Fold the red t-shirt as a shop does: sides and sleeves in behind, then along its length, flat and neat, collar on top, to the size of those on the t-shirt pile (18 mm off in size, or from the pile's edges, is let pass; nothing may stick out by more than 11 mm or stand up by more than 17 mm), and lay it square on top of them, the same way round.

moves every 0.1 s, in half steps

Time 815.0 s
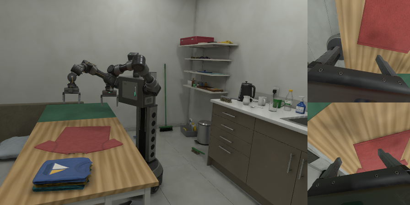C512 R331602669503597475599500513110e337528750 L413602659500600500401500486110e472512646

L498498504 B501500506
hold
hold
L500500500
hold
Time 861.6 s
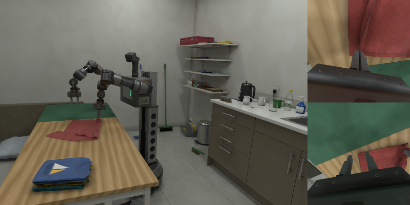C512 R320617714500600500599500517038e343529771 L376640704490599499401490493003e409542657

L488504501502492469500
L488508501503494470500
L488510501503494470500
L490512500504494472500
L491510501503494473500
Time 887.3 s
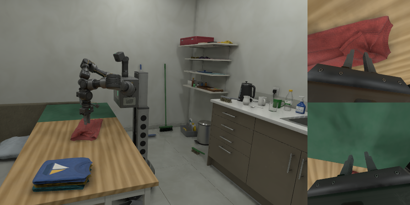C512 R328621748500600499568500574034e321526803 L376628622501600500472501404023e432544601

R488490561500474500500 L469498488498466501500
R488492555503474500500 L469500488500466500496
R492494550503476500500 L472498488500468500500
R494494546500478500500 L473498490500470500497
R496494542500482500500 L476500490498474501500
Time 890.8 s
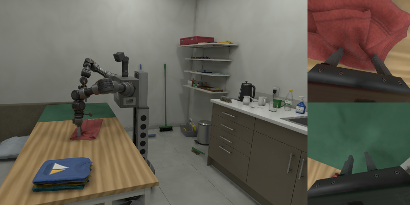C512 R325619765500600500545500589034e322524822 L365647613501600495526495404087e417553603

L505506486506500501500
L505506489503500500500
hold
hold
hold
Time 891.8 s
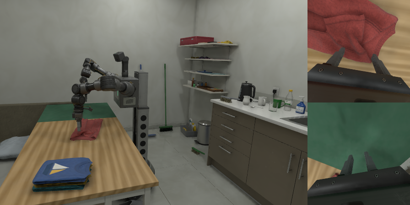C512 R325619765500600500545499589034e322524822 L366634612501600497524497403079e422547603

L519428519500516500495
L528432524502524499495e530452508
L534438532503530500495e534450510
L538448539503534500495
L541460542502536499495
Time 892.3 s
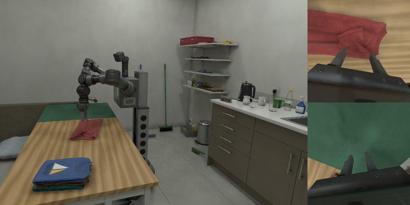C512 R325619766501600500545499589034e322524822 L374618620500600498500498400067e430537604

L537474537503534498495e527480503
L532486531503530498495e522476506
L521494519502518499495e516482505
L509498509502508499495
L501500502502500499495
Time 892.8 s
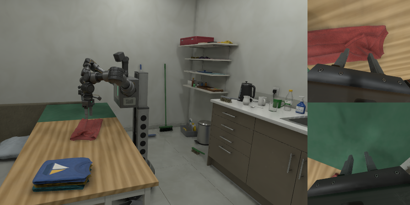C512 R325619766500600500545500589034e322524822 L380615625500600500482500402054e435533605

L497500500500500500495
L498500501500500500495
L500500500500500500495
L500500500500500500495
L500500500500500500495
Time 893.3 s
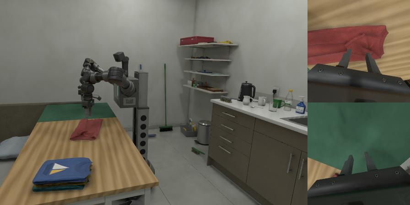C512 R325619765500600500545500589034e322524822 L379615625501600500482500402042e435533605

L500500500500500500495
L500500500500500500495
L500500500500500500495
L497500512498502501500
R500502500 L494502532497506502500
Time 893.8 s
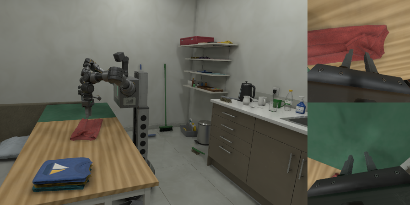C512 R325619765500600500545499589034e322524822 L379616627500600499482499402034e435533605

R501504502 L489504550496510501500
L488504561496512501500
R501504502 L487504567494512502500
R501504502500498500500 L484506573494514502500e441472531
R503504500 L483506579496516501500e432468539
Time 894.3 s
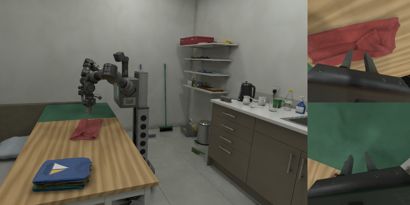C512 R326620766500600500544499590034e321525822 L376617643499600494471494405034e423528610

R501506502 L482506587496518501500
R501506502 L482506595497518502500
R501506502498498501500 L483508599497518502500
R503506500 L483508602498518501500
R504506502500498500500 L482508605498518501500e413476581
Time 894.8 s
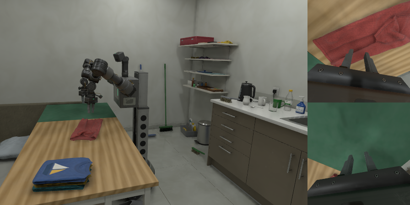C512 R326622766500600500543500590034e321526822 L371619667496600491456490411034e402522624

R504506502 L481508610498518501500e414478590
R503506500500498500500 L482508612500518500500e419484596
R503506500 L482510615501518502500e423492595
R503506500500498500500 L484510613504516502500e433496595
R504506502 L485510612505516504500
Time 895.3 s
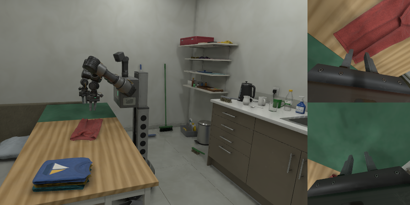C512 R327624766500600500542500591034e320527821 L367621696494599492444490418034e382518649

R504506502500498500500 L485508615507516502500
R503506500 L487508611508516504500
R503508500500498500500 L487510608511514505500
R503506500 L489510604511514505500e469510572
R503506500 L490508601512512503500e475510570
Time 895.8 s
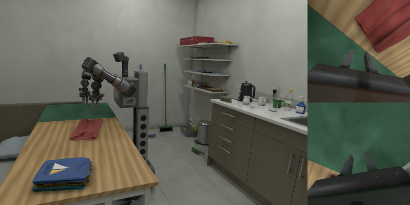C512 R328625766500600500541500591034e320528821 L364624724490600500434493426034e371520670

R501504502500498500500 L490506594512512506500
R501504502 L493508592514512505500
R503504500 L494508584512510503500
L494506576512508503500
R502504499 L495504568511508505500
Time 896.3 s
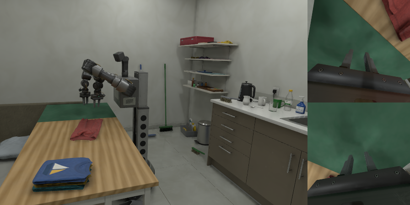C512 R328626767500600500540500592034e319529821 L362625745487599511428498431034e366524684

L498504561510508503500
R501502502500498500500 L497504544507506502500
hold
L500500503
R500500497
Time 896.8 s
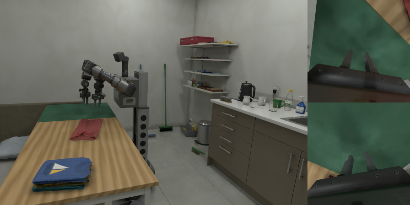C512 R328627767500600500539500592034e319529821 L361626753486598515425500434034e364527689

hold
L500500500 B500500501
B500500508
B500500521
L500500497 B500500536
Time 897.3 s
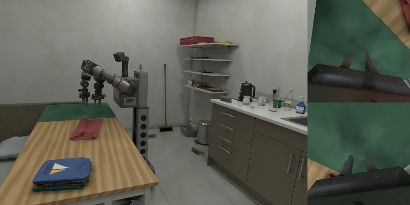C512 R328627763500600500536500593034e317529817 L361626750486598515428500431034e366527687

Le504494502 B500500549
R502500496 B500500559
B500500567
R502498499 L502500499502498499500 B500500573
B500500576
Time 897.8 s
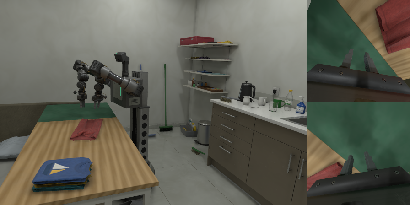C512 R330627735500600500513500599034e307529788 L366626730483598511447500415034e384526672

R500500497 B500500575
B500500574
B500500567
B499500560
B499500548
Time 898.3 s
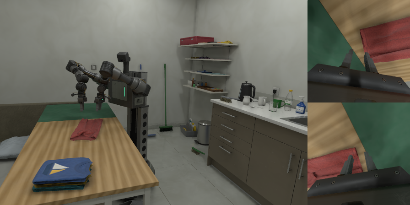C512 R339627708500600501488499599034e304529752 L375626712480598507469501405034e408526660

R500498503 L500498503 B500500537
B500500523
R497500502
L498500504500502500500
L498500504
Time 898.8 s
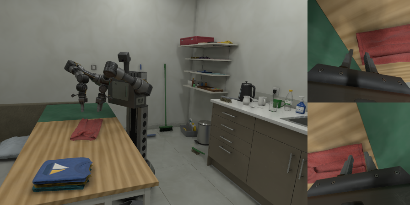C512 R342627703500600500482500598034e305529743 L377626709480598506474501403034e415526658

R501500502
hold
hold
hold
R501502502 L501502502
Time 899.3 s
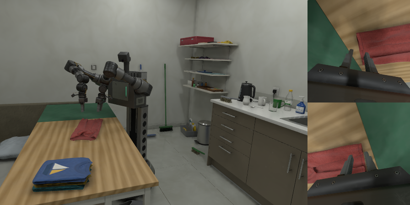C512 R342627703500600500483500598034e305529743 L377626709480598506474501403034e415526658

R504510502497500500500 L506510501497500500500
R508522501494500499500 L510522500494500502503
R511534502492500499500 L513534501492498503500
R510542503489500498500 L513542501492498503504
R507548502492502499500 L512548499493498500500
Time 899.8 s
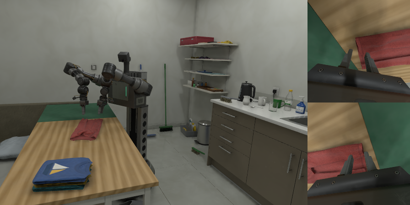C512 R344634703501600494483506598034e303534742 L380634709478598501475495403038e411529661

R507552502494502499500 L508552501494500502500
R504552499497500500500 L504552499
R503550500 L503552500e477552499
R500544500 L500546500e482562486
R500536500 L500536500e487562482
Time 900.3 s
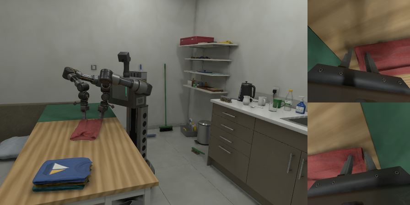C512 R345647703501600492483508598034e301545738 L381646709478598499475493403038e405542662

R500522500 L500520500e493540488
hold
hold
hold
hold
R500502497500500500495 L500502497500500500496
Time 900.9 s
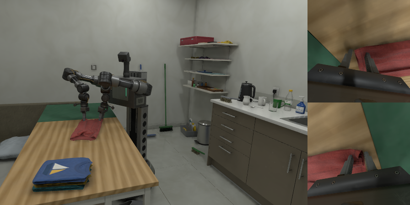C512 R345648703501600492483508598034e300547737 L381648709478597499475493403038e404546660

L499502496
R500502497 L499502496502500499495
R500502497502500499495 L498502494502498499495
R502502496 L498502494500498500495
R500502497500500500495 L498502494500500500495
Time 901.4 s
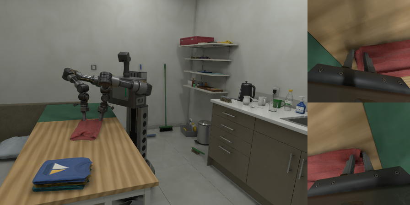C512 R345648703502600492483508598024e300547737 L380648708478598499475493403028e405547659

R499502496 L499502496500500500495
R499504496500500500497 L499502496500500500495
L499502496500500500495
R500502497500500500497 L498504494502500499495
R501504494 L498504494502500499496
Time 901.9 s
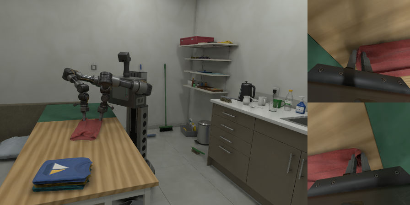C512 R345648702501600492483509598014e301547736 L380648707478597499475493403015e406547658

R501504494503500500496 L498504494500500500495
R500504493 L497504492
R501504492500500500497 L497504492500500500497
L497504492
R500504497500500500497 L498504494500500500497
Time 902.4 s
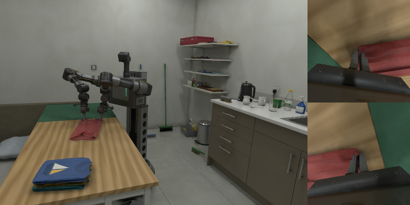C512 R345648700501600492483508598007e301547735 L380648706478597499475493403007e406547657

hold
hold
hold
R500502500503500500500 L500502500503500498500
R498498501506500501505 L498498501506502498505
R498494504510500500500e513482491 L498494504508502497500
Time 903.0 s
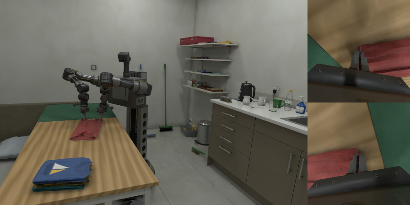C512 R345648701501600494483506598004e302547735 L380647706478598501475495403004e407547655

R499488508511500502500 L499488508509502499500
R499482513514500502500 L498482514512502499500
R499478518517500503500 L499478518516504498500
R496474522521500505500 L496476522520504497500
R496472528524500505500 L495472531523506498500
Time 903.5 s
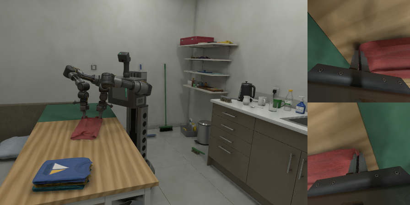C512 R345643705498600508483491598004e306541732 L379642710480597514472508404004e411547650

R494466539528500504500 L494466539528508497500
R493460548531500505500 L493460548530508498500
R492458550531500505500 L491456549529508496500
R491458546528500504500 L491456546526506496500
R494460539524500505500 L495460541524506495500
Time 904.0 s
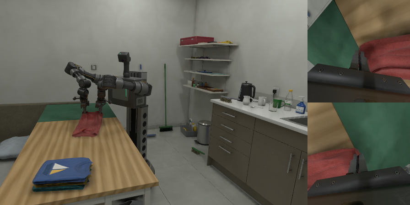C512 R343633716495595532484468593004e310533731 L377632721485591538467531411004e415550643

R495460534520500503500 L495462534519504496500e505498496
R496462528517500503500 L494462529515504497500
R496466525514500502500 L496466525512504496500
R495472521511500502500 L498470521510504497500
R497474517508500501500 L498474514509502499500
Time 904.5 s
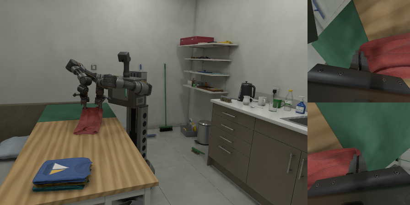C512 R341624723493590543485456589004e313527732 L376623728489587549465542416004e416549643

R499484508506500501500 L499486508
L501496504502500499500
R500500500 L501500502
hold
hold
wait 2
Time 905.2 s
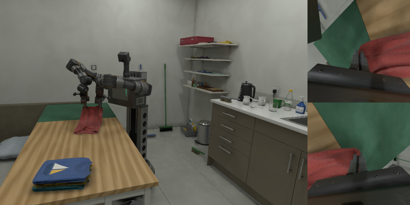C512 R341623723492589544485455588004e314526732 L376622728489586550465544417004e416549643

R503496490497500500500 L503496490497498500500
R503492480494500499500 L503492480494498499500
R506488474492500499500 L506490474493496500500
R506488471492500499500 L506490471492496499500
R506490468492500499500 L506488468490494500500
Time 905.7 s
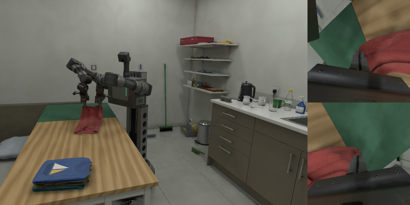C512 R342621718493592539484460590004e314524733 L377620723489589544468539414004e419545641

R506490464490500500500 L506488464489494498500
R506490461489500498500e510488497 L506490461489492498500
R508490457489500498500 L508492457489492498500
R509494454488500497500 L510496453487492499500
R508498450486500498500 L508498450487492499500
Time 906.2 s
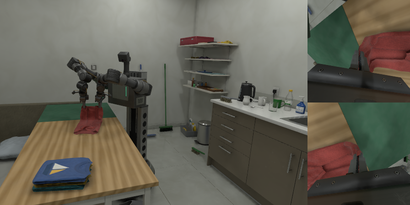C512 R344619707495595530484469594004e317522732 L379618712486593534474530408004e423539640

R507500445486500498500 L507500445486490498500
R509502441486500498500 L509500441486488498500e525472494
R510502436486502498500 L510502436486488498500
R511502433486502498500 L509504431486486498500
R511502430486502498500 L510504429485486496500
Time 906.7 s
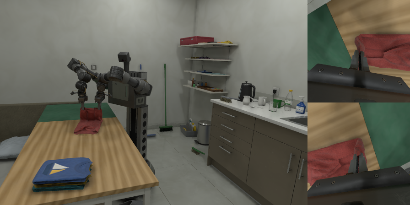C512 R347619691497598519484481597004e319524727 L381619696485596522485519403004e430533637

R510506429486500498500 L510504429485486496500
R510508426486502498500 L510506426485486496500
R510510426484502499500e520510473 L511510423485486496500
R511514423484502499500 L512516422484486495500
R509516424484502499500 L511518423485486493500
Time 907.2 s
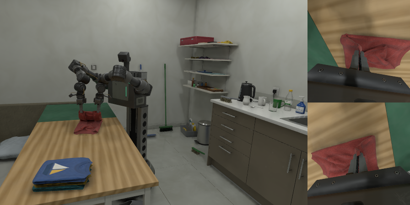C512 R349622672499600507485492599004e324527720 L384621677487599507497507400004e436531634

R509520424486502498500 L509520424486486495500
R509522427486500498500 L507522425486486495500
R509522431486500498500 L510522429488486497500e510504493
R509522434486502498500 L509522431488486497500e510502493
R507522438487502499500 L508522437488486497500
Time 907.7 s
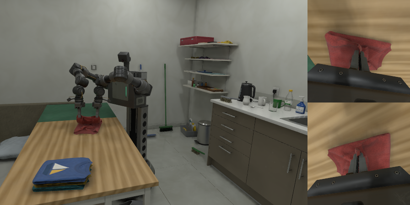C512 R351627654501600496486504599004e329534712 L386627659491599496509496400004e439533631

R508522442489502498500 L508524440488486497500
R507522445489500498500 L508524442489486498500
R507522448490500500500 L507522445490488497500
R506522454490502500500 L507520452493490498500
R505520456492502499500 L505520456493490498500
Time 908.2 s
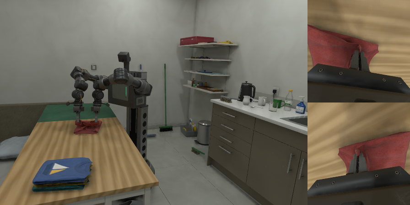C512 R353633641501599488487512599004e333541706 L388633645494599487519489403004e440536629

R505518462492500499500 L506520461493490498500
R506518464493500500500 L503518463492492496500
R505518466494500499500 L504516468493492498500
R503514470494502499500 L504516472493492498500
R502514476494502499500 L504514475
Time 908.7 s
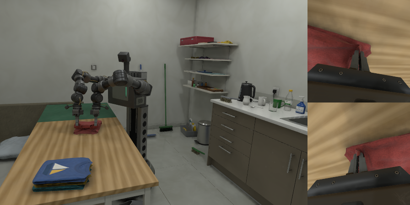C512 R354637633502599483488517598004e337547702 L389637637498598482526483405004e439540628

R502512479 L502512479497496500500
R503512480496500501500 L503510480497494500500
R504510482496500501500 L503510483497494500500
R502510486 L502510486497496500500
R501508487497500500500 L501510487497496500500
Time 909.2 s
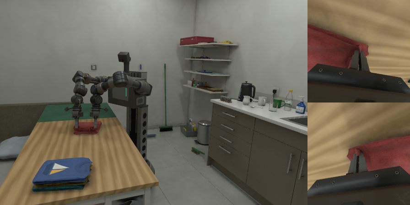C512 R355640628502598481488519597004e340550699 L389640632499598480529481406004e439542627

R500508490497500500500 L502508489
R501506492497500500500 L501506492497498500500
R501506492 L502506493497498500500
R502504493 L501504494
hold
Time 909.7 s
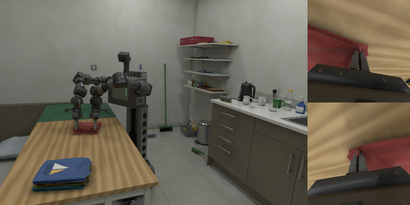C512 R355642626502598480488520597004e341552698 L389642630500598478531479407004e439544626

L500500497
R500500500
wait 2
R500498497503500500500 L500498497506500501500e509496496
R502494493506498501500 L502494496511502505500e520496490
R503494490508498501500 L502494493516504505500
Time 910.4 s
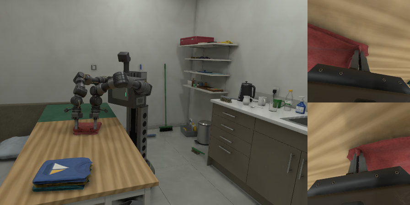C512 R355641626502598481488519597004e343553697 L389641629499598481531483406004e441543625

R505496489510498503500 L504496492518506507500
R503498488511498502500 L504498492519506506500
R503500488511500502500 L504500492519506506500
R503504490510500500500 L502502493518506504500
R504506492508500501500 L502506493515506504500
